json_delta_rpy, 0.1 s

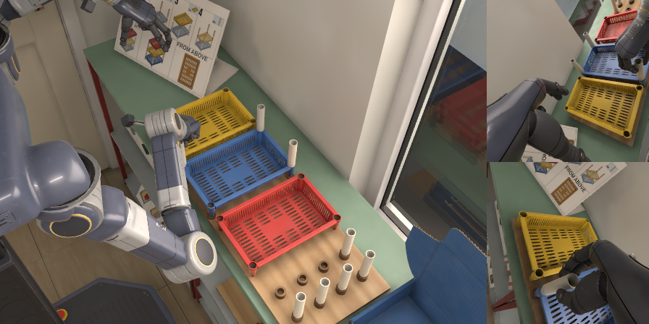R 418 60 149, 0 0 -100, 74 67 0, 14, tips 15 30 124, 23 60 125, 6 59 126, -10 43 56, -22 42 51. L 458 281 328, 0 0 -100, -73 68 0, 96, tips 15 12 123, 24 -105 124, 6 -106 125, -10 -40 66, -21 -39 60. Base. Camera 37 -785 1215, 36 52 -78, 82 -57 0

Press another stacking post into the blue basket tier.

{"right": {"position": {"x": -0.2, "y": 0.5, "z": -2.3}, "grip": 0.00}}
